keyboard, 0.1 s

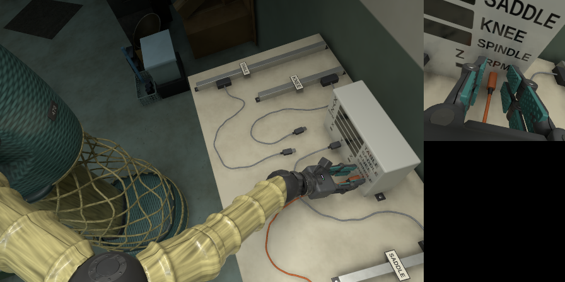R 244 817 299, 88 43 21, 24 -1 -97, 34. Camera 891, -17 86 49, 98 20 0

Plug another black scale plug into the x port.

-
